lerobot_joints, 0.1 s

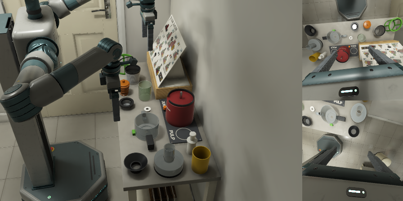R joints 27 105 -7 127 -67 98 -146, 346 -496 403, 0 0 -100, 0 -100 0, 128. L joints 112 7 -90 85 -68 95 -101, 568 -64 438, 0 0 -100, 0 100 0, 128. Torso joints 741. Base. Camera 279 -1495 1242, 16 76 -63, 98 -21 0
{"right_j1.pos": 26.8, "right_j2.pos": 105.0, "right_j3.pos": -7.0, "right_j4.pos": 127.0, "right_j5.pos": -66.8, "right_j6.pos": 97.8, "right_j7.pos": -145.8, "right_grip.pos": 100, "left_j1.pos": 112.4, "left_j2.pos": 7.2, "left_j3.pos": -90.0, "left_j4.pos": 84.8, "left_j5.pos": -68.1, "left_j6.pos": 94.6, "left_j7.pos": -101.4, "left_grip.pos": 100, "t1.pos": 741.0, "forward.pos": 0.0, "left.pos": 0.0, "turn_left.pos": 0.0}

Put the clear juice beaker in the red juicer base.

{"right_j1.pos": 26.7, "right_j2.pos": 105.2, "right_j3.pos": -6.5, "right_j4.pos": 127.4, "right_j5.pos": -66.5, "right_j6.pos": 97.7, "right_j7.pos": -145.4, "right_grip.pos": 100, "left_j1.pos": 112.5, "left_j2.pos": 7.6, "left_j3.pos": -90.0, "left_j4.pos": 85.4, "left_j5.pos": -68.1, "left_j6.pos": 94.6, "left_j7.pos": -101.2, "left_grip.pos": 100, "t1.pos": 741.1, "forward.pos": 10.2, "left.pos": -45.6, "turn_left.pos": -2.0}
